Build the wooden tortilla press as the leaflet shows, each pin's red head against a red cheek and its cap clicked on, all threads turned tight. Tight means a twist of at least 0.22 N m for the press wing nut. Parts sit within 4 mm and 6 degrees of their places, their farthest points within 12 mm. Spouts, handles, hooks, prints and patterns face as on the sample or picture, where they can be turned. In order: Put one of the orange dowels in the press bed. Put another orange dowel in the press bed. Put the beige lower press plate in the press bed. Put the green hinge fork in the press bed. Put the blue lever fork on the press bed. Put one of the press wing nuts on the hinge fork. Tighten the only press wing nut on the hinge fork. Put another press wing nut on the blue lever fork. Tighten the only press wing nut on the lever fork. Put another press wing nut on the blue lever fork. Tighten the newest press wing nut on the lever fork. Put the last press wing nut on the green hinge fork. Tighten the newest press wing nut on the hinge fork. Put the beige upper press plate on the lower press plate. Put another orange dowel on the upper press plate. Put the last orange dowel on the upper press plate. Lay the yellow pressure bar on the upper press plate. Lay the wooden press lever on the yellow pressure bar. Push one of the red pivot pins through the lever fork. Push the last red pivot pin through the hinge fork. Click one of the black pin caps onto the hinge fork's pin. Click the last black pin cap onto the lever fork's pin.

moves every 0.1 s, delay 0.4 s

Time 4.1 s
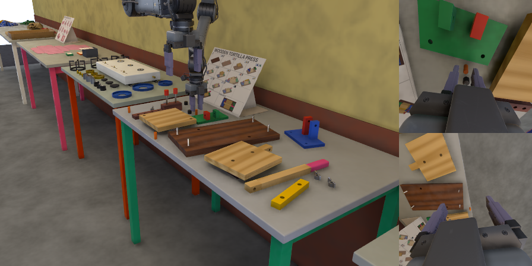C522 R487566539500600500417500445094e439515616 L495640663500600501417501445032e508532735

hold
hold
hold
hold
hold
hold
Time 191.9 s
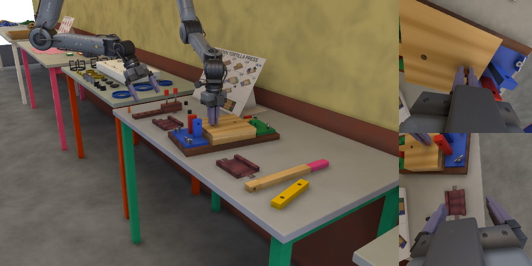C522 R444609619543586472424519438094e334551641 L513628587500600501417500444011e489549671

L498511502
L498510502
hold
hold
L497510502
L497511502
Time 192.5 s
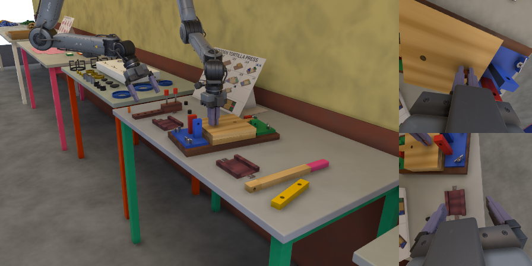C522 R444609619543586472424519438094e334551641 L513629587500600500417500445011e490549670

L497511503
hold
hold
hold
L498504501
L499501500500500501510
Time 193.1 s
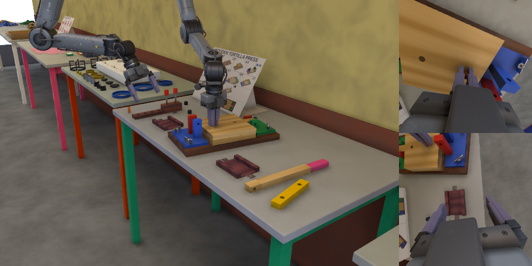C522 R444609619543586472424519438094e334551641 L513630587500600500417500445011e490549670

L500500500500501501506
hold
L500500500500500500500
L499499500
L499492500
L500486500
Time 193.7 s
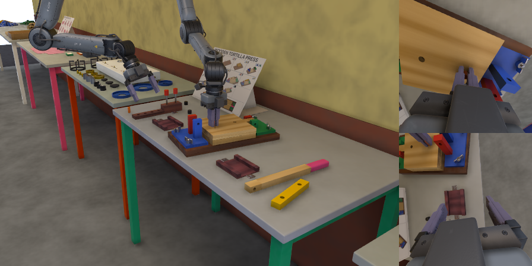C522 R444609619543586472424519438094e334551641 L513630587499600500416499445016e490549670

L499486502
L498489504
L498494503
hold
hold
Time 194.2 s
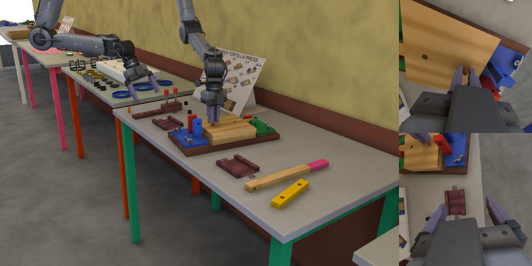C522 R444609619543586472424519438094e334551641 L513625587499600500417500445017e489549671

L500500500500500500483
hold
hold
hold
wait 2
L500501500
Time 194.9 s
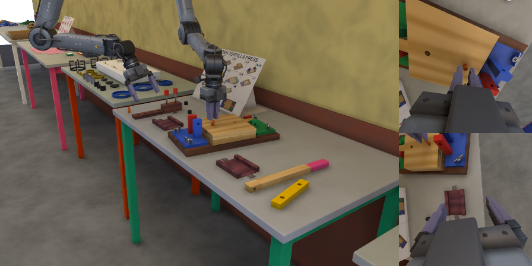C522 R444609619543586472424519438094e334551641 L512623588499600500417499445017e488550673

L500504500
L500506500
L500505500
L501503500
L501506500
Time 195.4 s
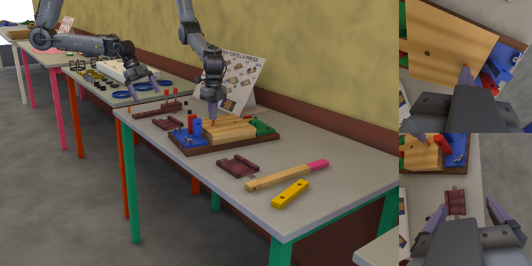C522 R444609619543586472424519438094e334551641 L512624588499600500417499445000e488550673

L501509500
L500511500
L500513500
hold
hold
hold
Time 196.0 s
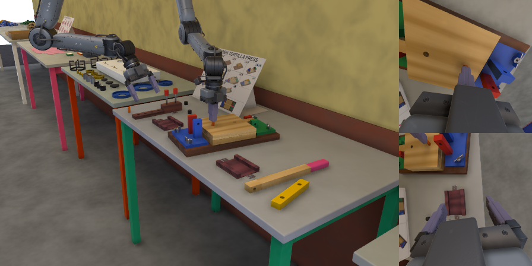C522 R444609619543586472424519438094e334551641 L512625588499600500416499445000e488550672

L500515500
L500517500
hold
hold
L500517500
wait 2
R496496489497500499500 L500506500
R492493477494501498500 L500493500
R488489466491502497500 L499475501
R486487459488502497500 L496463504499500499532
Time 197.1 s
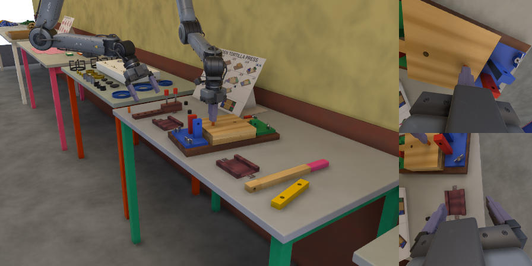C522 R444609619543586472424519438094e334551641 L512625588499600501416500445000e488550671

R484486454487503496500 L481472515
R483486453487503496500 L467486527
R482486455487503496500 L460497534
R484486454487503495500e485487481 L460500535
R484485453487503495500e487487480 L460500535
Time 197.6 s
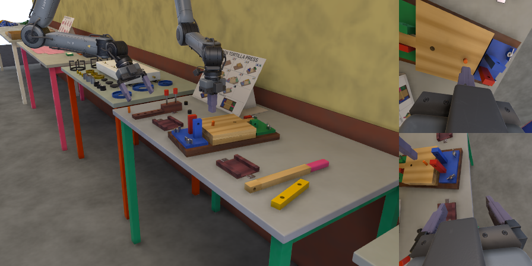C522 R439604602546578458423513438094e329548636 L511614590500600500417500445000e486552674

R483485454487504495500e489489483 L459500534
R484486457488504495500e491490487 L460501534e484503534
R486487459489503496500 L460501535e487501534
R488490467491503497500 L460501534e493499535
R491493478494502497500 L460501534e498498535
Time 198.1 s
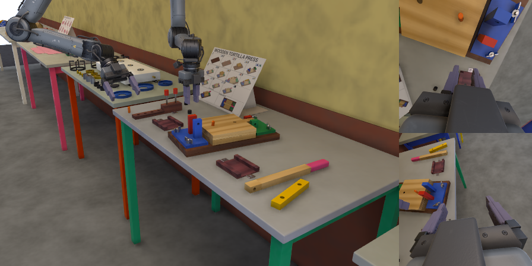C522 R429596576549561438420504441094e320541626 L489612608500600500417500445032e474558695

R496497490497501498500 L461501534e502497533
R499499496 L460501534e507496530
L460500534e511496527
L460500534e515496522
L460501533e518496517
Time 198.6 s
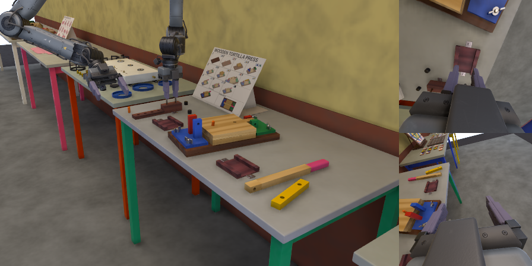C522 R423590558550546427417501444094e316537620 L466612627500600500417500445032e469558715

L460501533e520496510
L460500533e521497504
L460500533e519498498
L460501533e517500493
L460503532e513501487
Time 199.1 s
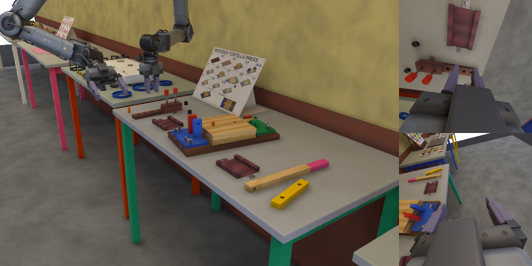C522 R423590558550546426417501445094e316537620 L443612646500600500417500445032e477556729

L463511530e509502483
L468520527e506503480
L477529519e503503480
L485535511e501502482
L492533504
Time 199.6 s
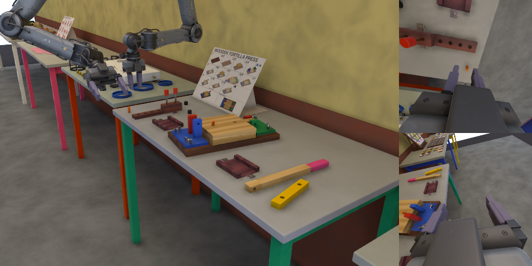C522 R423590558549546426417501445094e316537620 L421613665500600500417500445032e488556726

L497525501
L499513499
L500504500
L501501500
hold
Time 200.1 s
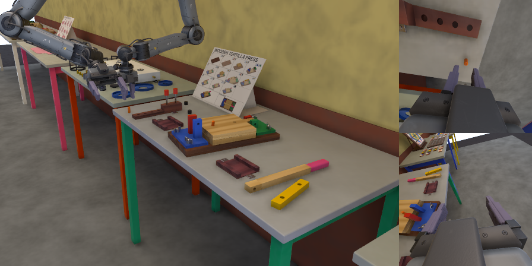C522 R423590558549546426417501445094e316537620 L412629673500600500417500445032e490557715

hold
hold
L499510500
L499521500500500499500
L499523499
L500520499
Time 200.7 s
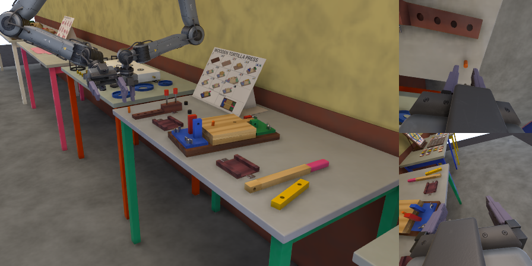C522 R423590558550546426417501445094e316537620 L412631673499600500417500445032e490557714

L500512500
hold
hold
L500500500500500500468
hold
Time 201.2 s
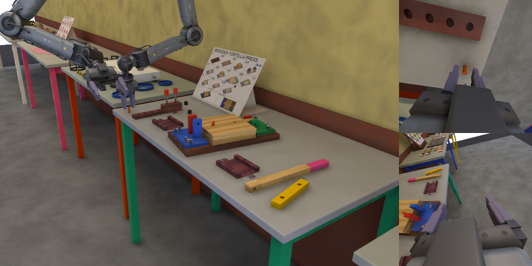C522 R423590558549546426417501445094e316537620 L412641673500600500417500445032e488557711

hold
hold
hold
hold
hold
hold
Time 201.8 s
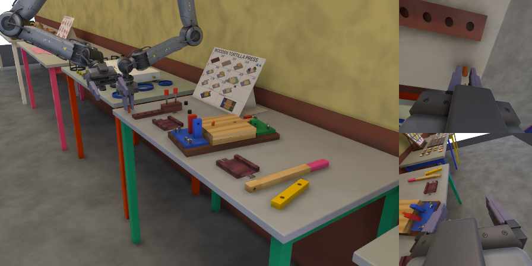C522 R423590558550546426417501445094e316537620 L412642673500600500417500445014e488558710

L500488500
L500475500
L501463501
L503456499
L512456493500502500500
L522462486500504500500
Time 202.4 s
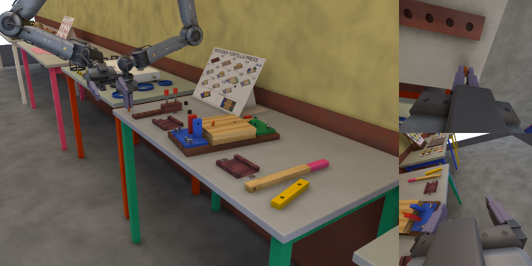C522 R423590558550546426417501445094e316537620 L411638673500600500417500445011e489557711

L533477480500506499500
L540491475500507499500
L544498473500508500500
L544500473500508500500
L544501473500508500500
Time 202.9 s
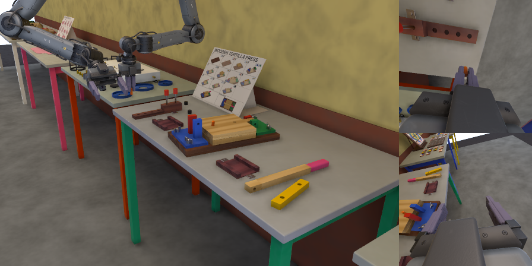C522 R423590558550546426417501444094e316537620 L418616669499600500414499449011e491556721

L544500472500508500500
L544500473500508499500e473503499
L544500472499508499500
L544500472500508500500
L544500474500508500500
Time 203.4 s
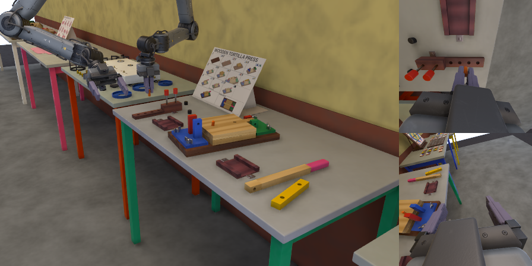C522 R423590558550546426417501445094e316537620 L443615654499600501407499462011e484554734

L543500474500508499500
L544500473500508499500
L544500472500508500500
L543500473500508500500
L543500473500508499500
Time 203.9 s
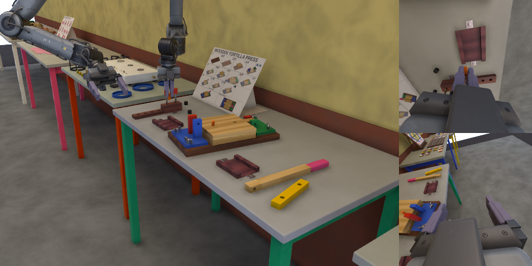C522 R423590558549546426417501445094e316537620 L467615639499600501403499477011e468556729

L544499473500508499500
L544499473499508500500
L543500474499508500500
L543500474500508500500
L544499473500507500500
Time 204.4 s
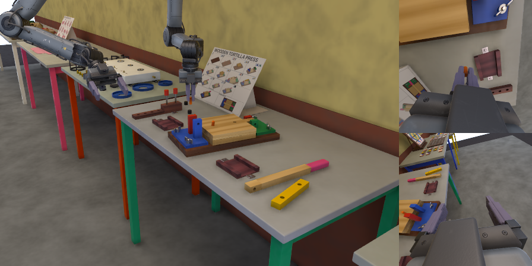C522 R423590558549546426417501445094e316537620 L492615624500600501400500493011e467559710

L544499473500507499500
L544500474500508499500
L542503475500508500500
L537506478499507500500
L524513486499504500500
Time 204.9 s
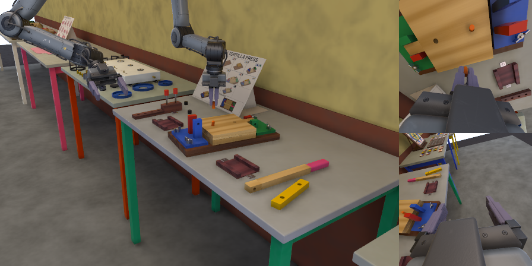C522 R423590558550546426417501445094e316537620 L516615609499600501400499508011e479557690

L510518494500502500500e520491493
L502513499e511495498
hold
hold
L499500500
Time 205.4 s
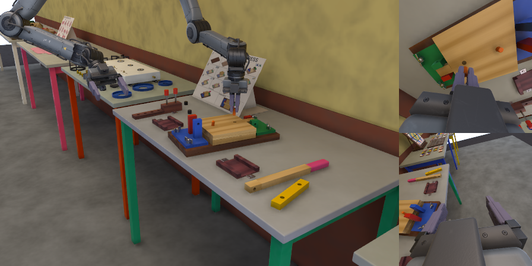C522 R423590558550546426417501445094e316537620 L535620598499600501402499520011e498549675

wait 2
L500504500
L501509501
L501508501
L501505500
L500504500
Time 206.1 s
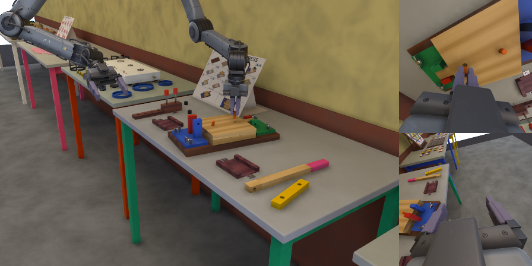C522 R423590558550546426417501445094e316537620 L535622598499600501402499520011e501548675

L500503500
L500505500
L500507500
L500508500
L499510501
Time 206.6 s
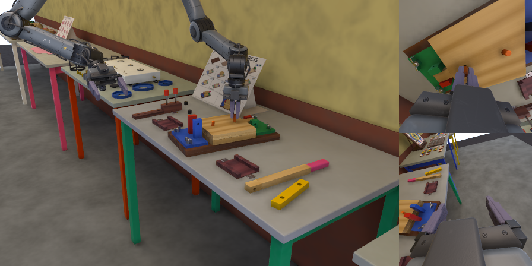C522 R423590558550546426417501445094e316537620 L535625598499600501402499520011e502547675

L499508501
hold
hold
L499503501
L500501500500500499510
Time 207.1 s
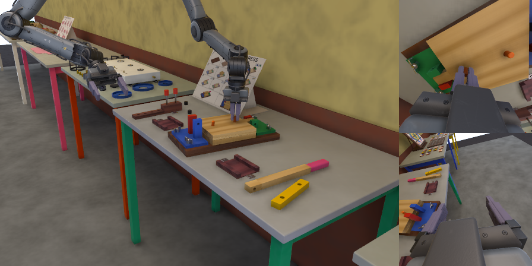C522 R423590558550546426417501445094e316537620 L536627598499600501402499520011e503546674

L500500500500500499506
hold
hold
L499499500
L499494500
L500488500
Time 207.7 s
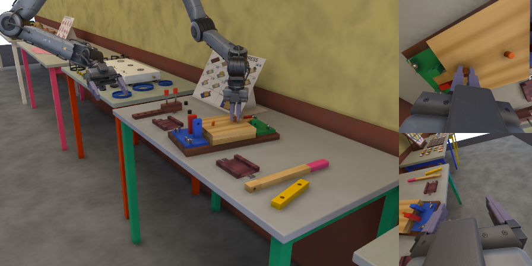C522 R423590558550546426417501445094e316537620 L536627598500600501402500520021e503547674

L500487501
L500490502
L500495501
hold
L500500500
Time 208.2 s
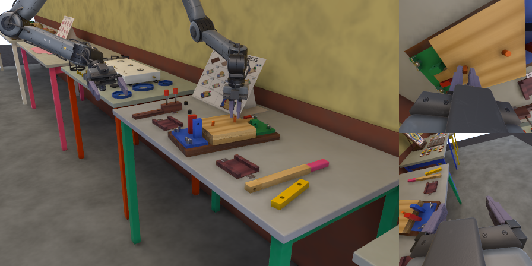C522 R423590558550546426417501445094e316537620 L536624598500600501402500520017e502547675

L499500501500500500483
hold
L500500500
hold
hold
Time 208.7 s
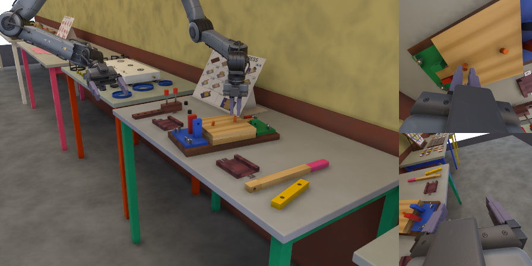C522 R423590558550546426417501445094e316537620 L535622598500600501402500520017e501548675

hold
L500501500
L500504500
L500506500
L500507500
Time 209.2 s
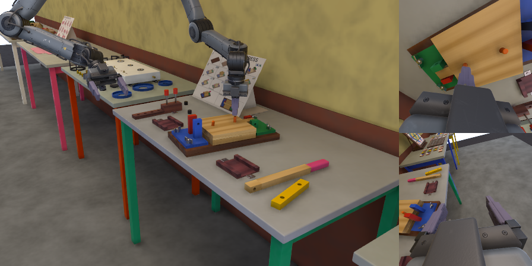C522 R423590558550546426417501445094e316537620 L535622598500600501402500520000e501548675

L500507500
L500509500
L500512501
L498514502
L498516503
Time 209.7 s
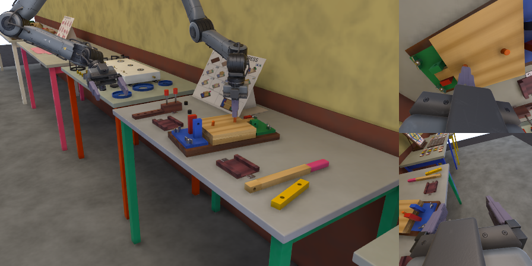C522 R423590558550546426417501445094e316537620 L535624598500600501402500520000e501548675

hold
hold
hold
L497518503
L497520502
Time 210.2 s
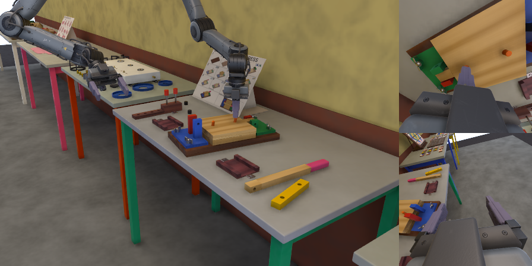C522 R423590558550546426417501445094e316537620 L536624598500600501402500520000e502547675

hold
hold
hold
L496517503
L496515503499499500500
L495514504
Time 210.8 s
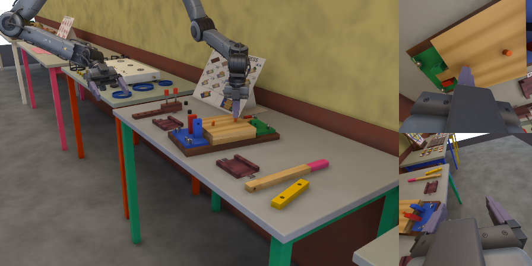C522 R423590558550546426417501445094e316537620 L536624598500600502402500521000e502547674

L494514504
L494514505
L496512505
hold
L496513505
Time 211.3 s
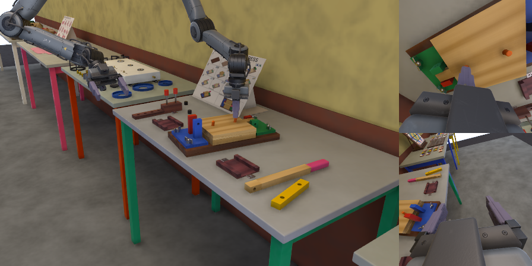C522 R423590558550546426417501445094e316537620 L536625598500600501402500520000e502547675

hold
hold
L495513506
L494513507
hold
L494513508
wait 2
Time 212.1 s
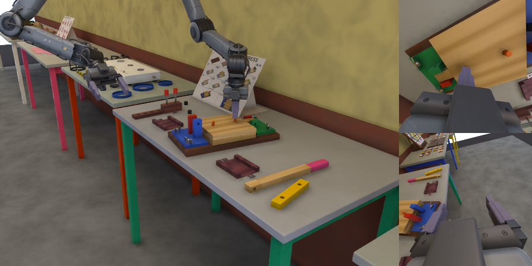C522 R423590558550546426417501445094e316537620 L536625598501600500402501520000e502548676

L495513506
hold
hold
L497507503
L498500500
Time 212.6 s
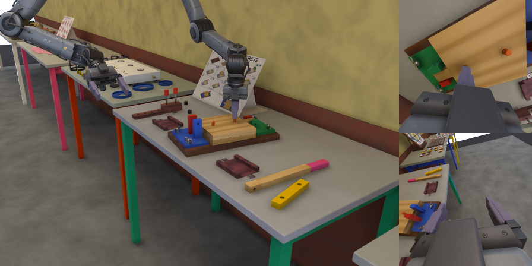C522 R423590558550546426417501445094e316537620 L535625599501600500402501520000e501548677

L492494497
L484489492
L473492487
L464498483
L462501482
L466501483
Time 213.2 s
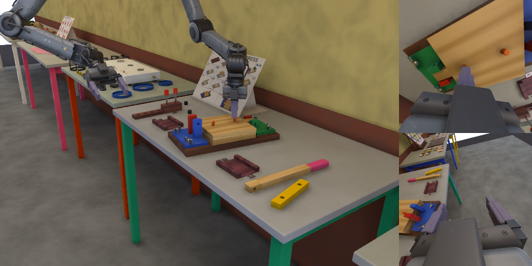C522 R423590558550546426417501445094e316537620 L534624598500600501402500520000e501548676

L477505488
L488510494
L495509499
L498506502
L499506503
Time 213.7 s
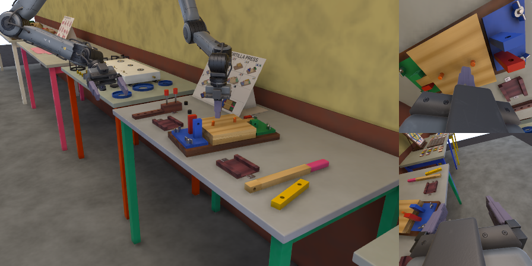C522 R423590558549546426417501445094e316537620 L516622590500600501402500520000e493549672

L498508504
L497511506
L496513507
hold
L496514507
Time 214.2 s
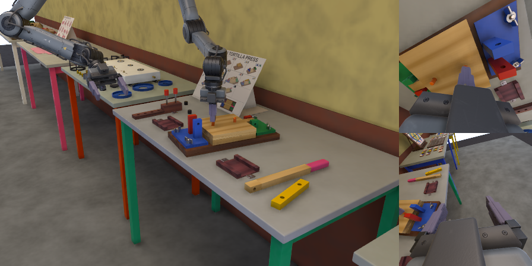C522 R423590558550546426417501445094e316537620 L513625588500600500402500520000e493548671

hold
hold
L498507504
R497500500 L499499501
R493502492501503501500 L500488500
R488504483503506502500 L501475499
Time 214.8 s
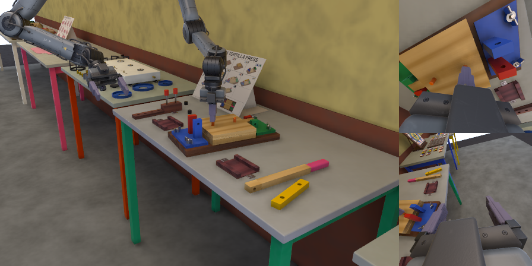C522 R423590558550546426417501445094e316537620 L512625588501600500402501520000e493549672

R483506473505509503500 L505464501497497501500
R478508466506512504500 L509460504494494501500
R475509464507513503500 L516465509492490501500
R475509464508513503500 L521471511489487501500
R473508462508514503500 L522474512488486501500
